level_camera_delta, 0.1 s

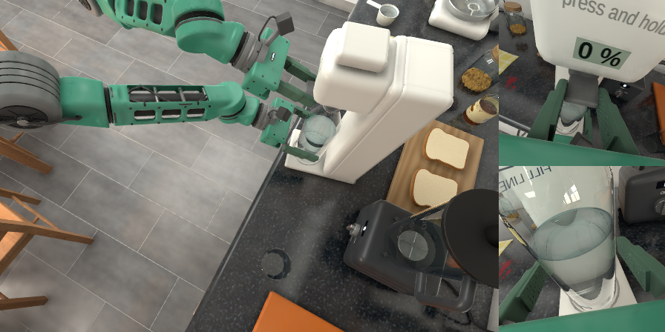R 175 605 301, 92 31 -25, -26 0 -97, 97. L 130 427 313, 87 43 -23, -26 0 -97, 40. Base. Camera 696, 0 94 35, 100 0 0

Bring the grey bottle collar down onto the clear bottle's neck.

R500500500 L500508500500500500489 B500500500
